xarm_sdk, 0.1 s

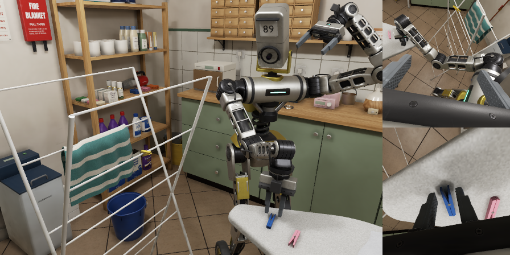R 574 -206 905, 15 -12 -98, 61 79 -1, 32. L 251 48 1393, 20 -77 -61, -93 -35 14, 110. Camera 1296 -600 1488, -92 15 -35, 17 99 -1
right.set_servo_cartesian([574.0, -205.5, 905.5, -179.6, 11.1, 142.7])
right.set_gripper_position(244)
left.set_servo_cartesian([251.2, 48.1, 1393.4, 167.4, -51.3, -59.5])
left.set_gripper_position(850)

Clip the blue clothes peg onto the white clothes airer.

right.set_servo_cartesian([573.8, -205.6, 895.0, -179.6, 11.1, 142.7])
